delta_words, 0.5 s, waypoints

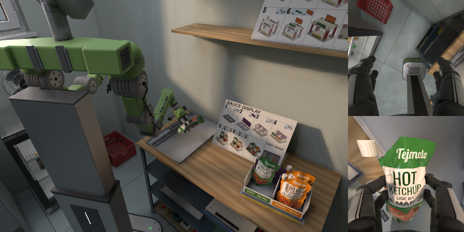R 57 825 1141, 51 84 -20, -28 38 88, 46, tips 19 -33 147, 18 29 148, -18 29 148, -18 -31 148. L -431 657 1372, 0 100 0, 97 0 -23, 126, tips 18 74 147, 18 -74 147, -18 -74 147, -18 74 147. Base. Camera 931, -3 54 84, 100 5 0

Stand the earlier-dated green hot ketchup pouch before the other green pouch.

R right 6 up 9 away 7 tipnear 15 ccw 21 tipright 5 close 15t500504499i500493499m500493499r500508499 L right 0 B500500500
